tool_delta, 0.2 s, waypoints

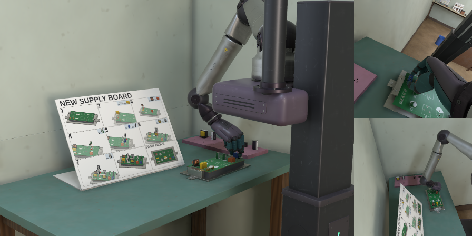R 210 461 1675, 20 95 23, 74 1 -67, 8, tips 15 30 124, 15 62 126, 7 44 69, -10 41 61, -22 40 55. Base. Camera 513, 0 20 98, 100 0 0

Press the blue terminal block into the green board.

R499501501500500500492t501504499i501496499m500500500r500500500l500500500 B500499500
